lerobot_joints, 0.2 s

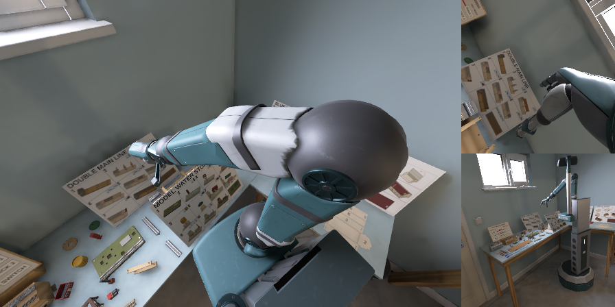R joints -26 -11 139 -5 -16, 461 204 390, 40 1 -92, 72 61 32, 72, tips 15 -12 123, 15 106 124, 6 43 74. Torso joints 772. Base. Camera 4 132 858, 53 -34 -78, -54 -84 0
{"j1.pos": -26.3, "j2.pos": -11.5, "j3.pos": 139.1, "j4.pos": -5.0, "j5.pos": -16.3, "grip.pos": 75, "thumb_x.pos": 15.3, "thumb_y.pos": -12.3, "thumb_z.pos": 122.9, "index_x.pos": 14.9, "index_y.pos": 105.5, "index_z.pos": 123.7, "middle_x.pos": 6.4, "middle_y.pos": 43.2, "middle_z.pos": 74.3, "t1.pos": 772.0, "forward.pos": 0.0, "left.pos": 0.0, "turn_left.pos": 0.0}

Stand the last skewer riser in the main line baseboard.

{"j1.pos": -27.8, "j2.pos": -11.2, "j3.pos": 138.9, "j4.pos": -4.5, "j5.pos": -15.9, "grip.pos": 75, "thumb_x.pos": 15.2, "thumb_y.pos": -12.4, "thumb_z.pos": 122.9, "index_x.pos": 14.8, "index_y.pos": 105.5, "index_z.pos": 123.5, "middle_x.pos": 6.4, "middle_y.pos": 43.2, "middle_z.pos": 74.1, "t1.pos": 772.0, "forward.pos": 0.0, "left.pos": 0.0, "turn_left.pos": 0.0}
